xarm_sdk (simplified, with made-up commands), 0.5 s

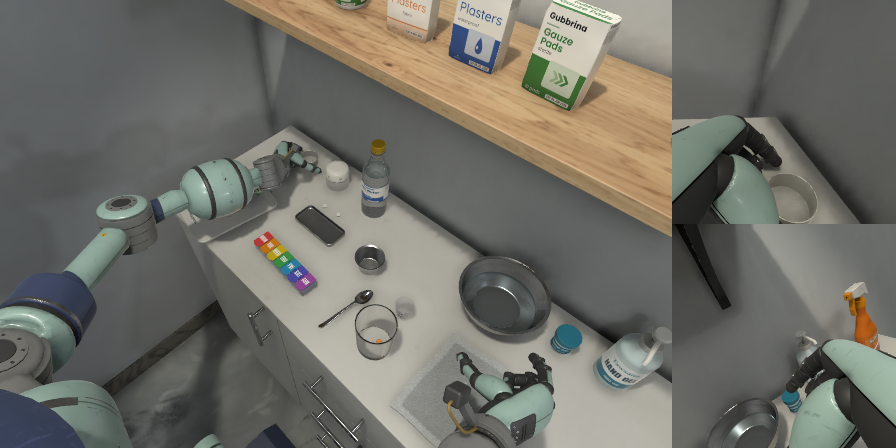R 539 -173 1059, 58 58 -58, 71 -71 0, 57, tips 15 -3 124, 15 96 125, 6 43 74, -10 40 66. L 775 514 839, 75 -16 -65, -21 -98 0, 61, tips 15 5 124, 15 -99 125, 6 -44 74, -10 -41 66. Camera 226 -186 1647, 43 46 -78, 71 -70 -2
right.set_servo_cartesian([539.0, -173.4, 1058.5, 179.8, -54.7, 45.0])
right.set_gripper_position(508)
right.move_thumb(15.1, -2.6, 124.3)
right.move_index(15.1, 96.1, 125.5)
right.move_middle(6.2, 43.4, 73.9)
right.move_ring(-10.1, 40.3, 65.7)
left.set_servo_cartesian([775.4, 513.7, 839.0, -179.6, -49.7, -12.4])
left.set_gripper_position(540)
left.move_thumb(15.1, 5.0, 124.3)
left.move_index(15.5, -98.5, 125.5)
left.move_middle(6.1, -43.6, 74.2)
left.move_ring(-9.9, -40.5, 66.1)

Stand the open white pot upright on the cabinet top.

right.set_gripper_position(507)
right.move_thumb(15.2, -2.0, 124.3)
right.move_index(15.0, 96.6, 125.2)
right.move_middle(6.2, 43.9, 73.2)
right.move_ring(-10.2, 40.9, 65.3)
left.set_servo_cartesian([714.4, 509.0, 896.0, -179.7, -49.7, -12.4])
left.move_thumb(15.2, 4.8, 124.3)
left.move_index(15.4, -99.2, 125.2)
left.move_middle(6.1, -43.7, 73.7)
left.move_ring(-9.9, -40.7, 65.6)
